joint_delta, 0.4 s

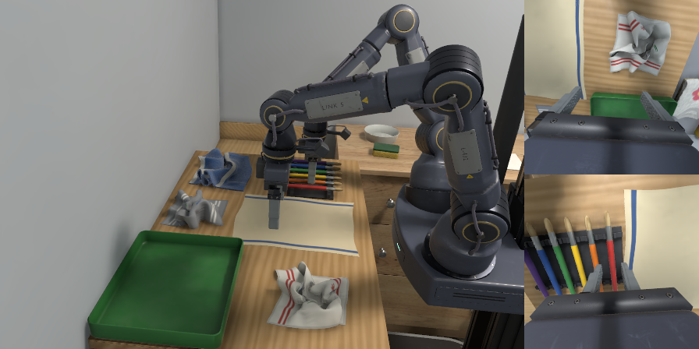R joints -8 26 3 111 -28 50 31, 415 -163 62, 0 0 -100, 1 100 0, 34. L joints -7 24 -1 88 -21 72 13, 486 224 174, 0 0 -100, 0 100 0, 110. Torso joints 485. Base. Camera 418 1105 706, 10 -88 -46, -99 -13 2

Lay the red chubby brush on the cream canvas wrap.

R499505497506494487506494 B500500500
